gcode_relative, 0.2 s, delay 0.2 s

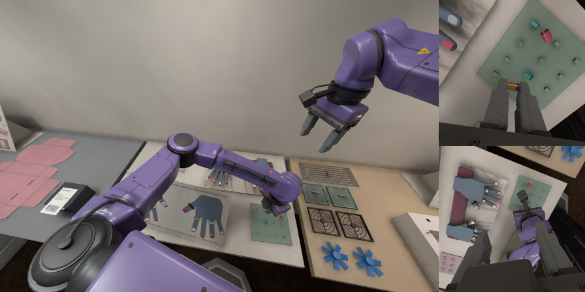R 497 -97 423, 0 0 -100, -71 -71 0, 60. L 410 -62 93, 4 4 -100, -73 -68 -6, 14. Base. Camera 123 31 706, 63 27 -73, 40 -92 0

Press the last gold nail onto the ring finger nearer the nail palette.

T2 G91 G1 X32.8 Y5.3 Z-5.0 A0.9 B-1.3 C-6.8 S9.8
